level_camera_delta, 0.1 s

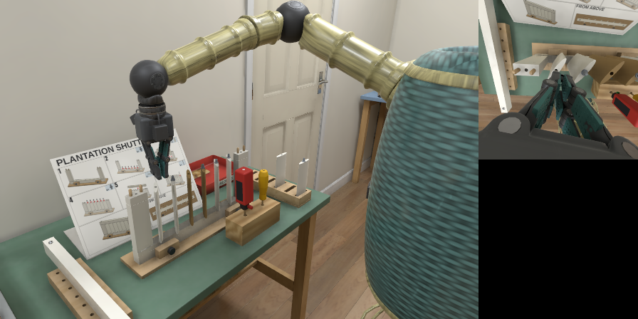R -207 354 774, 1 100 0, 83 -1 56, 5. Base. Camera 623, 0 39 92, 100 0 0

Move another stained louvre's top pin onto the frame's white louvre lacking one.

R496507495500494501495
